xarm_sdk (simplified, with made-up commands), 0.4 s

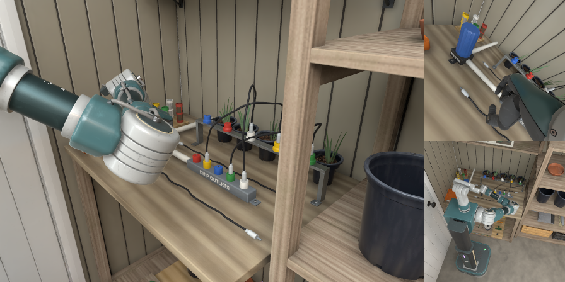R 511 25 95, -1 3 -100, 96 30 0, 14, tips 17 26 107, 17 68 108, 6 44 74, -10 40 66, -22 39 59. Base. Camera 113 -748 480, 57 71 -41, 78 -63 -2
arm.set_servo_cartesian([510.7, 24.6, 95.5, 180.0, -1.7, 107.2])
arm.set_gripper_position(128)
arm.move_thumb(16.9, 26.3, 106.6)
arm.move_index(17.3, 67.7, 107.7)
arm.move_middle(6.3, 43.7, 74.1)
arm.move_ring(-9.8, 39.9, 66.3)
arm.move_little(-21.6, 39.2, 59.2)
base.move(0.0, 0.0, 0.0)

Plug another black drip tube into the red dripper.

arm.set_servo_cartesian([500.9, 84.0, 32.5, 180.2, -15.8, 91.6])
arm.set_gripper_position(129)
arm.move_thumb(17.5, 25.5, 105.9)
arm.move_index(17.1, 68.0, 107.5)
arm.move_middle(6.3, 43.7, 73.6)
arm.move_ring(-9.9, 40.2, 65.7)
arm.move_little(-21.5, 39.1, 59.1)
base.move(0.0, 0.1, 0.0)
